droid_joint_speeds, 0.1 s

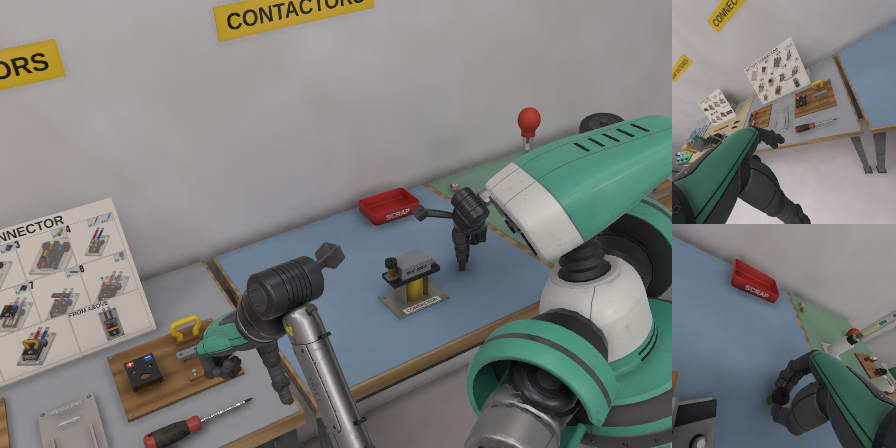R joints 142 65 -123 134 -111 103 -52, 452 -284 36, 0 -2 -100, 45 -90 1, 22, tips 14 28 124, 24 64 125, 6 65 126, -10 43 56, -22 42 51. L joints -54 86 125 108 97 -106 15, 390 444 301, 0 0 -100, -100 0 0, 96, tips 15 12 123, 23 -106 124, 6 -106 125, -10 -40 66, -21 -39 60. Torso joints 118. Base. Camera -110 856 896, 54 -67 -51, -81 -58 -9

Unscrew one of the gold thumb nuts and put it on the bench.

[0.00, 0.01, 0.00, 0.00, 0.00, 0.00, 0.00, 0.72, 0.000, -0.010, 0.000, 0.000, 0.022, 0.001, 0.000, 0.000, 0.000, 0.000, 0.000, 0.000, 0.000, 0.000, 0.000, 0.00, 0.00, 0.00, 0.00, 0.00, 0.00, 0.01, 0.00, 0.000, 0.000, 0.000, 0.000, 0.000, 0.000, 0.000, 0.000, 0.000, 0.000, 0.000, 0.000, 0.000, 0.000, 0.000, 0.000, 0.000, 0.000, 0.00]
